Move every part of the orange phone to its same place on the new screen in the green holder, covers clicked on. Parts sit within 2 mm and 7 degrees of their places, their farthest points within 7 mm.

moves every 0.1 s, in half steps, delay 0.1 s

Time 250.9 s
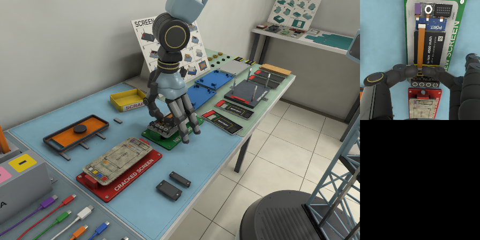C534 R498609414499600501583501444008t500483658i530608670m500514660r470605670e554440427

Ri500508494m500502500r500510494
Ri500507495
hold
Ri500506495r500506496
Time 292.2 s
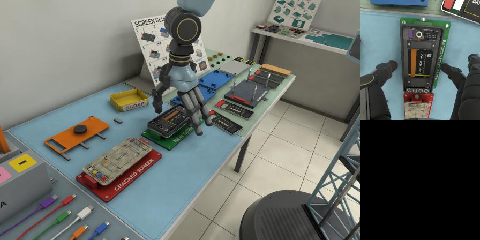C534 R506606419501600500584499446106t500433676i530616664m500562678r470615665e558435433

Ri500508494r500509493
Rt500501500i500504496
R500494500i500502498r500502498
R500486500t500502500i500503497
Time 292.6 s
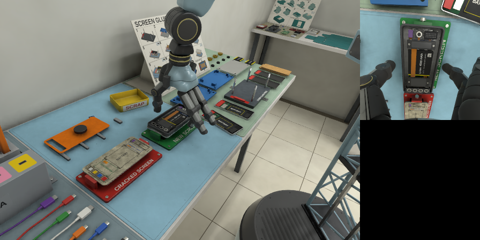C534 R506606419501600500584499446109t500431676i530621660m500563678r470624658e559435433

R500482500t500505500i500504497m500496500
R500484500t500509500m500492500
R500488500t500511500m500490500
Rt500510500m500489500
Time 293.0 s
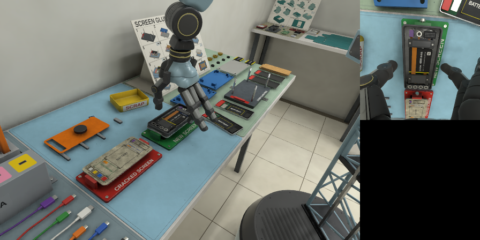C534 R506603420501600500584499446094t500439676i530624657m500556678r470622659e560433433

Rt500507500m500489498
R499498499t500506500m500489493
Rt500506500m500491491
R500500497500502500500t500508498m500495492
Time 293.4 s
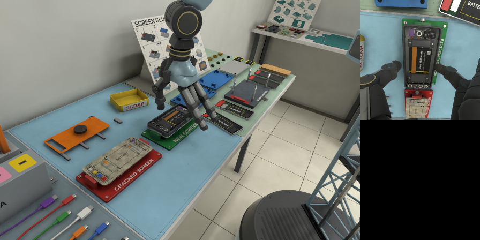C534 R506602419501600500584499446072t500446676i530625657m500542671r470622659e560433433

Rt500509493m500497494
Rt500511488
Rt500511499i500498502m500488496r500501499
R500498500t500500499i500500499m500500501r500502498
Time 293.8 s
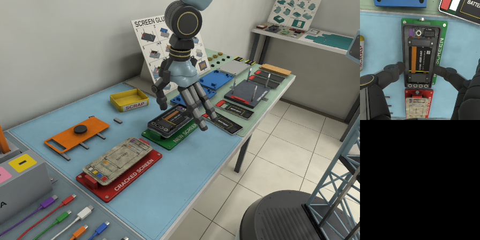C534 R506602419501600500584499445054t500459668i530624657m500536665r470622659e560433433

Rt500500496i500500499m500502501
R499500499t500505497i500498502m500494498r500501499
R499500499500502503500t500498499i500501499m500502500r500503497
Rt500499498r500505496
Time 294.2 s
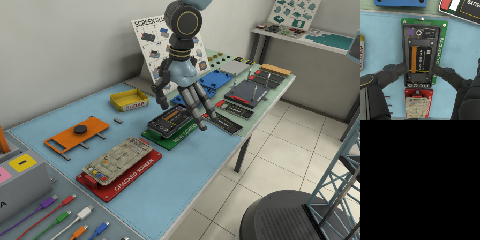C534 R506602419500600500583500445048t500461666i530625657m500533665r470621661e560432433

R501500499
R500504500t500499498r500503497
R499512499i500503497e493508490
R499520499i500503497m500501500
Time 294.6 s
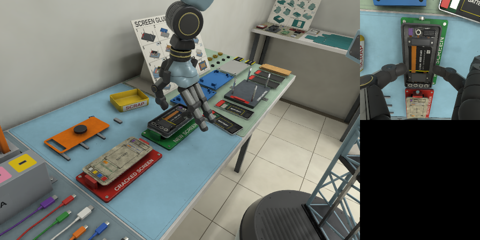C534 R505604419500600500583500444055t500459664i530619662m500538666r470625657e560433432

R500522500i500503497
R501518501i500503497
R501516501i500503497
R501518499
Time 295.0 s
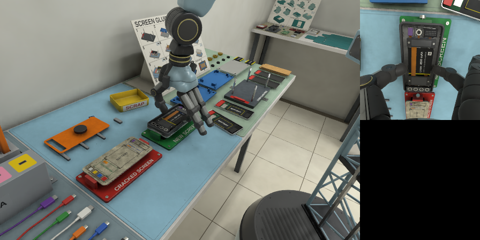C534 R505606419499600500583500444053t500461663i530616664m500538665r470625657e558435431

R500524500i500505496
R500528500t500497501
R503530500t500497502i500506495m500501503
R503532500t500496503i500505496m500501504
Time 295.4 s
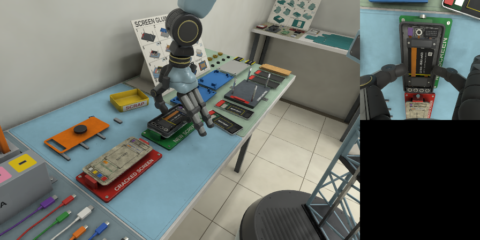C534 R505607419499600500583501444054t500461661i530620661m500538663r470625657e558436431

R503532500i500504496m500501505
Ri500503497
Rt500497504m500501506
Rm500502506
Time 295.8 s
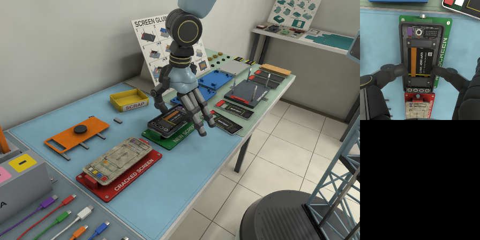C534 R505607419499600499583500444054t500460661i530624657m500538663r470625657e558436432

Rm500502507
R501528499t500498503
R501518499m500503507
R500508500501500499500t500499502
R500500500t500499501m500504506
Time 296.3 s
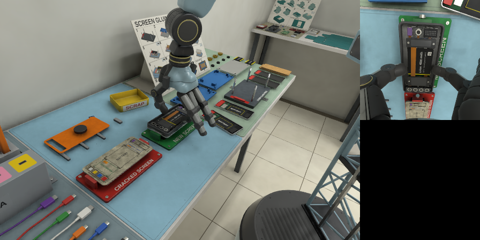C534 R505606419500600499583500444053t500460663i530624657m500537666r470625657e558436433

R501494501
R503490500m500505503
R501490499m500504501
Rm500501498
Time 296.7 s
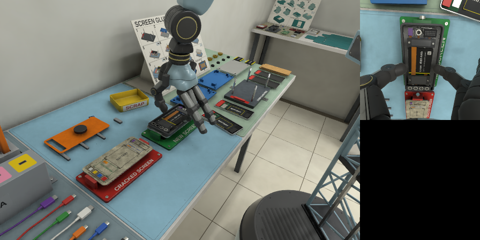C534 R506604419500600500583500444058t500459664i530624657m500541671r470625657e559434432

R500498500m500498496
Rm500497496
hold
R500494500
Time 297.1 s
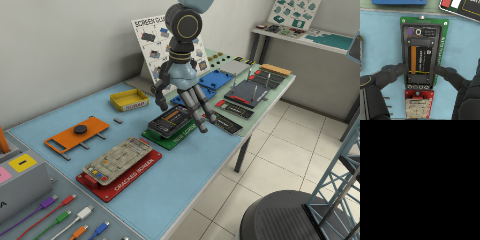C534 R506604419500600500583500444056t500459664i530624657m500538667r470625657e559434432

R500486500
R500486500t500496506m500505506
R500492500t500493512m500508511
R503500500500498500500t500490511m500510510
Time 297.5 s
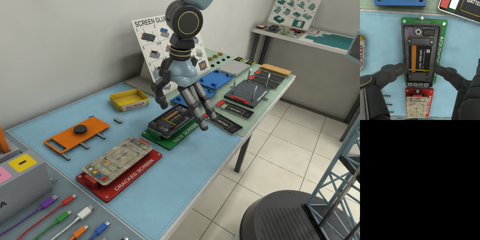C534 R506602419500600500583500444065t500455669i530624657m500544673r470625657e561432432

R504502499499496499500t500490507m500510505
R504502499t500490503m500509502
hold
R501500499t500496500
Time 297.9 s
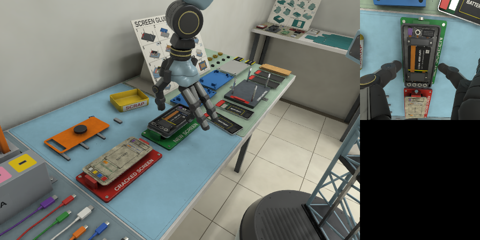C534 R506602418501600499584499446089t500443677i530624657m500555678r470625657e561432433

hold
hold
hold
R500510500500498500500
R500516500
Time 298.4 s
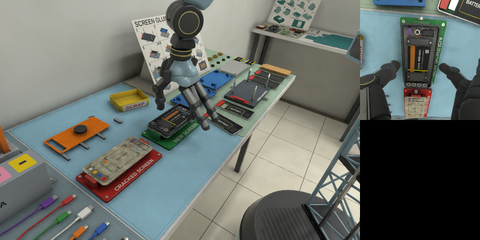C534 R506602418501600499584499446091t500441676i530624657m500556678r470625657e560432433

R500518500
R500512500
R500512500
R500512500
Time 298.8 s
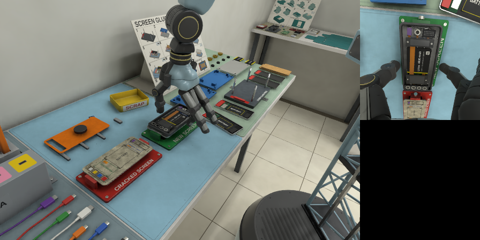C534 R506605418501600499584499446091t500441676i530624657m500556678r470625657e559435433

R500510500
R501506501
R501504501
hold
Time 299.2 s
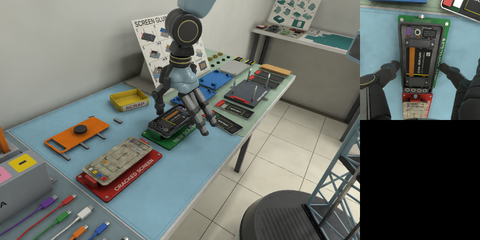C534 R506607418501600499584499446091t500441676i530624657m500556678r470625657e558436433

hold
hold
Rt500503500m500497500
Rt500505500m500495500
hold
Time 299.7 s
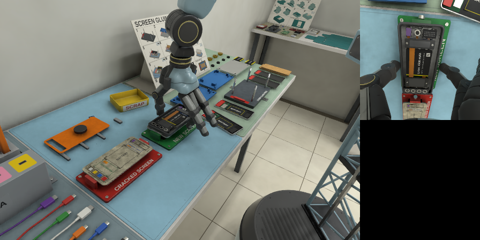C534 R506607418501600499584499446087t500443676i530624657m500554678r470625657e558436433

Rt500499500m500495500
Rm500495500
Rm500495499
Rm500495497
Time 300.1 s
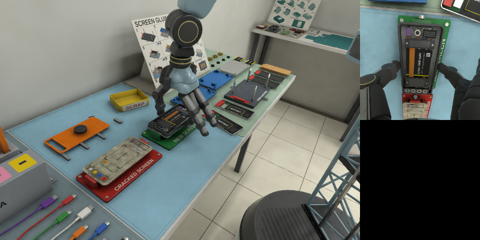C534 R506607418501600499584499446082t500443676i530624657m500548678r470625657e558436433

Rt500501500m500499500
Rt500505499i500498502m500496500r500497502
Rt500508499i500493506m500491500r500493506
Rt500509499i500493506m500489499r500493506
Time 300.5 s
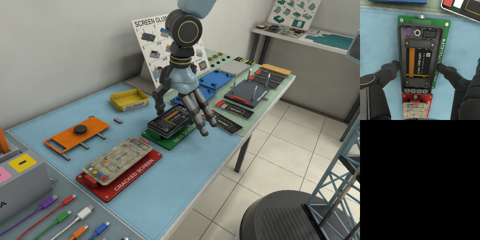C534 R506607418501600499584499446080t500443676i530622659m500547678r470622659e558436433

Rt500510500i500492506m500487499r500492506
Ri500492506r500492506
Ri500492506r500492505
Ri500492505r500492505
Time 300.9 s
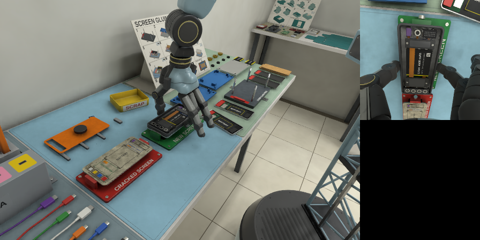C534 R506607418501600499584499446079t500444676i530612667m500546678r470612667e558436433

R501498499i500492505r500492505
Ri500492505r500492505
R500496500i500492505r500492505
R500494500i500494503r500491504
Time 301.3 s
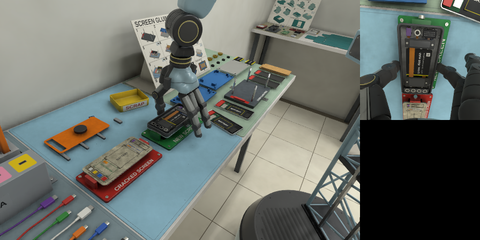C534 R506607418501600499584499446079t500444676i530602673m500546678r470602673e558436433

hold
Rr500495502
Ri500497501
hold
Ri500497501
hold
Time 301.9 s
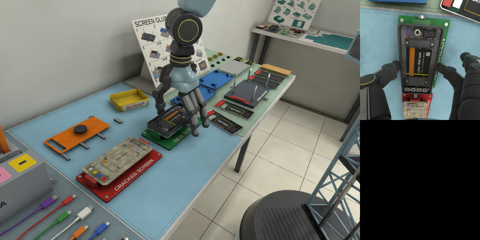C534 R506606418501600499584499446079t500444676i530596676m500546678r470595676e558435433

R499502501501502499500
hold
R499504499
R500504500
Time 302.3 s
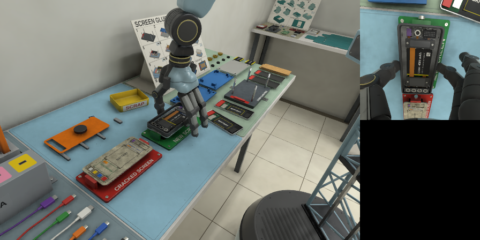C534 R506607418501600500584499446079t500444676i530595676m500547678r470594676e558436432

R500506500
hold
hold
hold
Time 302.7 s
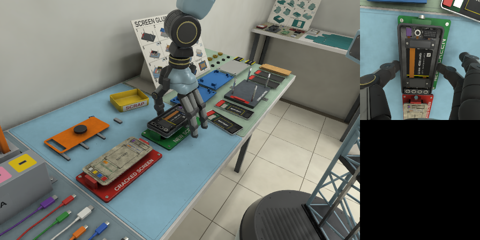C534 R506608418501600500584499446079t500444676i530595676m500546678r470594676e557436432

Rt500505500m500493499
Rt500501500m500499500
Rt500499500m500501500
hold
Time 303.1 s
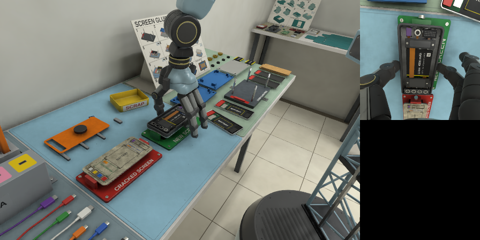C534 R506608418501600500584499446081t500443676i530595676m500548678r470594676e557437432

Rt500499500m500501500
Rt500499500
Rt500498500m500501500
hold
Rt500499500
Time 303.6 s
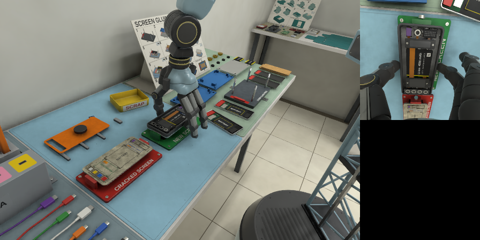C534 R506608418501600500584499446084t500441676i530595676m500549678r470594676e557436432

Rt500495500i500512494m500503500r500513494
Rt500492500i500520489m500507500r500517491
R500496500t500492500i500520488m500510500r500517490
R500490500i500516489m500508500r500516489
R500484500i500511491r500513490
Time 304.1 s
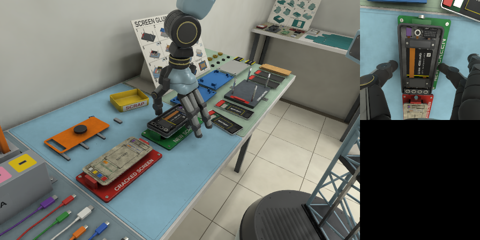C534 R506607418501600500584499446101t500433676i530617663m500558678r470615665e558436432

R500478500i500507494r500509492
R500480500t500498499i500503497m500495500r500506495
R501484501t500502499i500504496m500492500
R500492500t500505499m500489500r500501499
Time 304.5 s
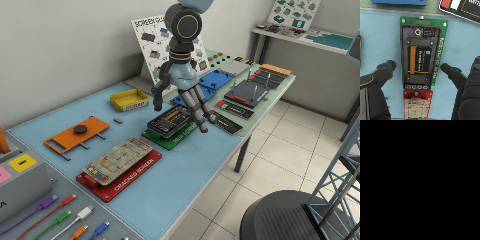C534 R506603418501600500584499446102t500432676i530621661m500557678r470625657e560433432

Rt500509500m500489496
R499498499t500510500m500489491
R499498501t500512500
R499498501501502501500t500510500m500495492
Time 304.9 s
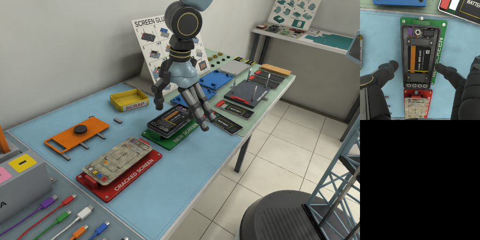C534 R506602418501600500584499446078t500441676i530620661m500542672r470624657e560433433

Rt500509500
Rt500510495
R499500501t500511489
R499500501499502501500t500507497i500504496m500495499r500499501
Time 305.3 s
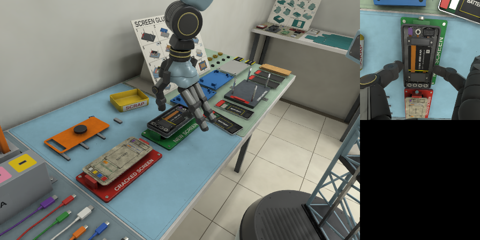C534 R506602419501600501584500445060t500455671i530620661m500538666r470624657e560432432

R499502501t500510502i500501499m500483495r500495504
R500506500t500500497i500505496m500501500r500501500
R500512500t500503496i500505496m500499500r500501500
R500512500t500499495m500505497r500502498
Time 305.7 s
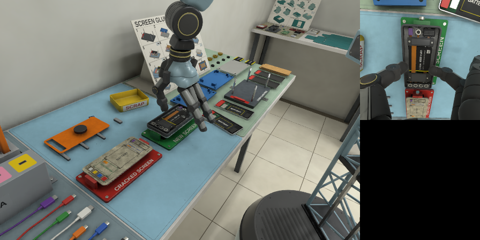C534 R506603419500600500583500444047t500461669i530620661m500532664r470624658e560433432

R500508500t500498496i500503497m500505500
R500502500m500506503r500502498
Rr500503497
Rr500503497
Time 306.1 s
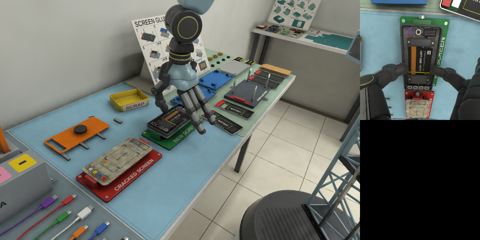C534 R505605419500600500583500444054t500460664i530624658m500538665r470621660e559434432

R500504500r500505496
R500508500r500503497
R500512500
R500512500r500504496
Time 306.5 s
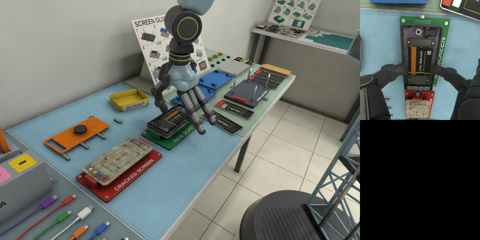C534 R505606419500600500583500444056t500459664i530624657m500539666r470621660e558435432

R500514500r500503497
R501520501r500503497
R501524501t500498501r500503497
R501528501t500497502m500501502r500503497
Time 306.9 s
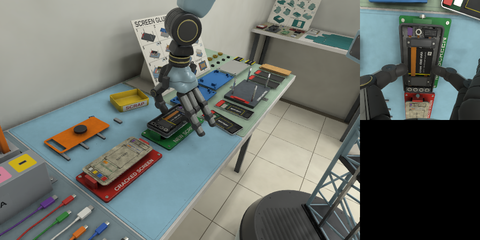C534 R505607419500600500583500444053t500461662i530624657m500538664r470619662e558436432

R501532501r500506494
R500532500t500496503
Rt500496504m500501504
R501532499
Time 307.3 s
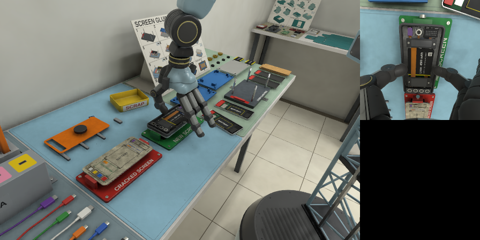C534 R505607419500600500583500444055t500461661i530624657m500539663r470619662e557436432

Rt500495505m500500505
Rm500500506
hold
R500528500t500496504m500501506
R500518500m500501506
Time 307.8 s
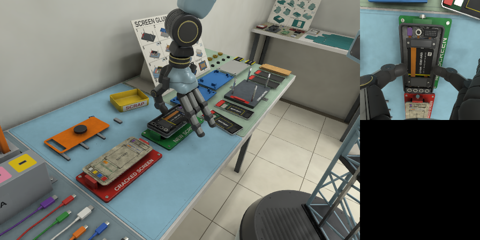C534 R505607419500600500583500444054t500461662i530624657m500538664r470619662e558436432

R500508500t500497503m500502506
R500500500t500497501e500496489
R500494500e501490487
R500488500e504488490
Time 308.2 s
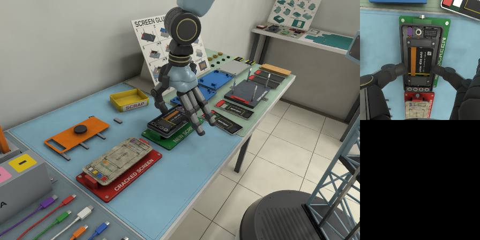C534 R505605419500600500583499444057t500458664i530624657m500538670r470619662e558435431

R500488500t500500499m500503501e504490496
R500492500t500501500m500501498e503494497
Rm500499497e501498499
Rm500499497
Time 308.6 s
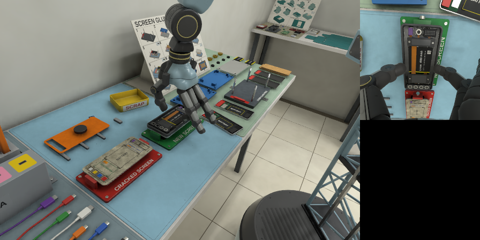C534 R505604419500600500583500444058t500459664i530624657m500539668r470619662e559434431

Rm500499498
R497496500t500503496m500498496
R490492496t500504494m500496493
R474490492t500504495m500496495
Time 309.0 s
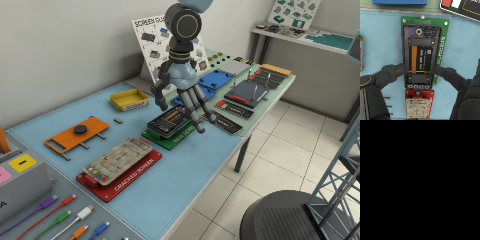C534 R505603418500600500583500444051t500462661i530624657m500536663r470619662e559433431

R455494487m500498497
R433498483t500500503i500499501m500496499r500505496
R413502477t500498503i500501500m500500499r500506495
R402500475t500501500m500499499
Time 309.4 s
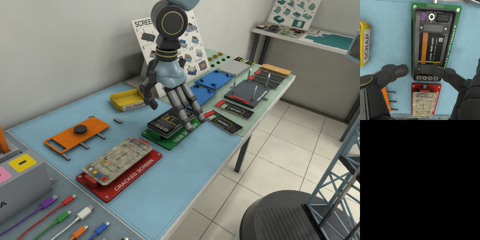C534 R492602415500600500583500444046t500463660i530625657m500532660r470622660e556439430

R399502472m500501500
R401500473
R401500473
R399500472500500500500
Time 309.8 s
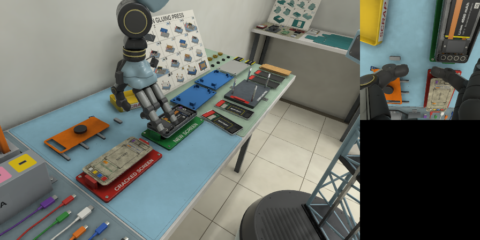C534 R470602409501600500583499444046t500464658i530624658m500533660r470625657e548450427

R401502473
R399504475
R401504473
R408510474
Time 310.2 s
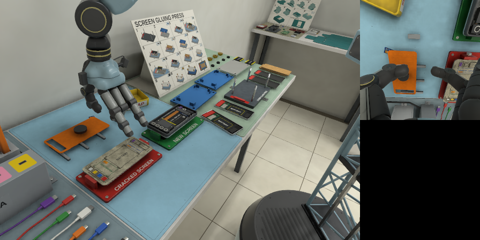C534 R449602403502600500583498444046t500464658i530624658m500533660r470625657e541467422

R423520478
R445534485
R466544492
R482540496
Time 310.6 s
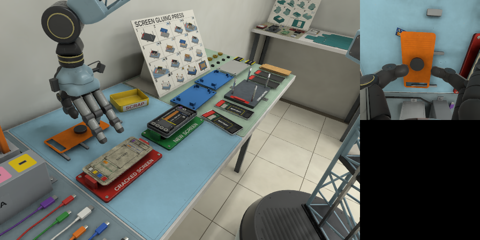C534 R437609400502600499583498444046t500464658i530624658m500533660r470625657e536485417

R494522500
hold
hold
hold
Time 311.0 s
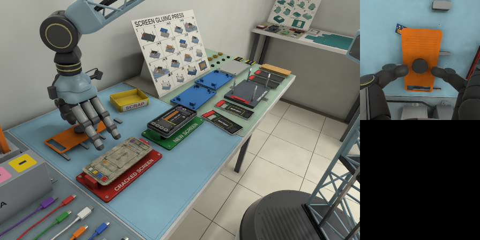C534 R436611400501600500583499444046t500464658i530624658m500533660r470625657e536487416

R500502500497500497500
R501504501496500496500
R501514501
R500524500
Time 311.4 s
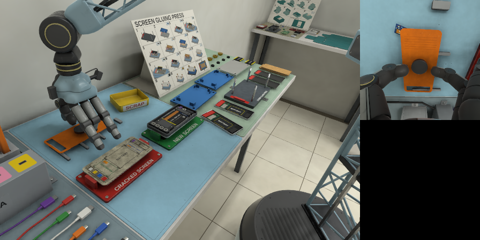C534 R436613400503600498583496444046t500464658i530624658m500533660r470625657e535490417

R500520497
R500510500
R500502500
hold
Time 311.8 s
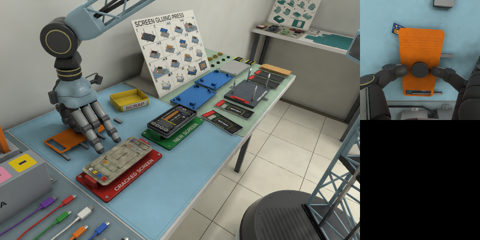C534 R436615400503600498583496444045t500464658i530624658m500533660r470625657e535492417

hold
hold
R500502500
R500504500t500500499
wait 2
Rm500501501
hold
Rt500500501
hold
Rt500503501m500499501
Rt500503500m500496500
Rt500506500
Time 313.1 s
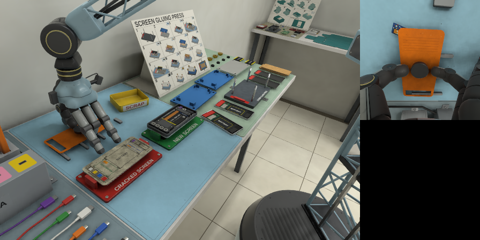C534 R436615400503600498583496444044t500466658i530624658m500533660r470625657e535493417

Rt500506500m500495500
Rm500496500
Rt500498500m500496500
Rt500500499i500500499m500497499r500499500
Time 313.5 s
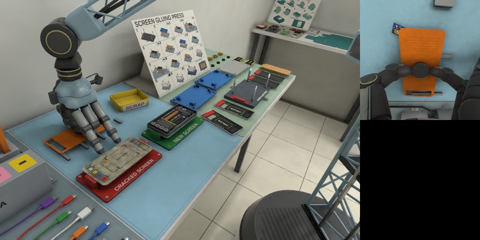C534 R436616400503600498583497444035t500470658i530624658m500528660r470625657e535492417

Rt500503498i500497503m500494497r500496504
Rt500506497i500493506m500491496r500493506
Rt500506498i500492506r500492506
Rt500506498i500491507m500491497r500492506
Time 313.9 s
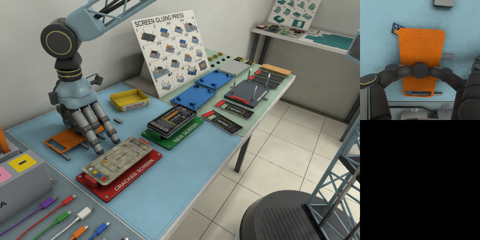C534 R436616400503600498583496444033t500470657i530617664m500527659r470618663e535493416

Rt500506499i500492506r500492506
Ri500493505r500492505
Ri500496502r500492505
R500498500m500490497r500492505
